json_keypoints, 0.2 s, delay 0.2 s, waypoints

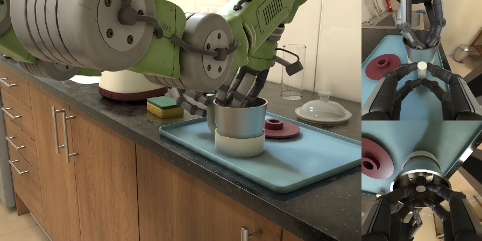R 461 -32 95, -10 36 -93, -96 -27 0, 25, tips 19 -22 147, 18 19 146, -18 11 147, -18 -12 146. L 478 54 73, -13 -85 -51, -99 15 0, 11, tips 19 14 146, 18 -13 147, -18 -6 144, -18 7 144. Base. Camera -192 -585 333, 65 70 -30, 73 -68 -1
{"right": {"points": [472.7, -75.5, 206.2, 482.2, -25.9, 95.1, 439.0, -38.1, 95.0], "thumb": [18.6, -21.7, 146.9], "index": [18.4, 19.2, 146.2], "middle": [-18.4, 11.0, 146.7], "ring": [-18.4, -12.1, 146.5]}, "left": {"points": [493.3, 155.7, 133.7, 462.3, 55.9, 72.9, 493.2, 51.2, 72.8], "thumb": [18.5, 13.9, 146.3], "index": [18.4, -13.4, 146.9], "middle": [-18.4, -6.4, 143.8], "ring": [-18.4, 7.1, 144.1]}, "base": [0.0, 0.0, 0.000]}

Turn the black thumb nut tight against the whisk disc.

{"right": {"points": [472.4, -74.8, 207.1, 471.6, -29.0, 95.6, 449.4, -35.1, 95.6], "thumb": [18.2, 25.4, 113.7], "index": [18.4, -38.4, 94.6], "middle": [-18.4, -43.0, 93.5], "ring": [-18.4, 41.1, 95.2]}, "left": {"points": [492.8, 156.4, 133.1, 467.3, 55.2, 73.1, 487.1, 52.2, 73.1], "thumb": [18.3, 7.4, 143.5], "index": [18.4, -5.1, 143.7], "middle": [-18.4, -4.0, 143.1], "ring": [-18.4, 4.0, 143.0]}, "base": [-0.2, 0.0, 0.000]}
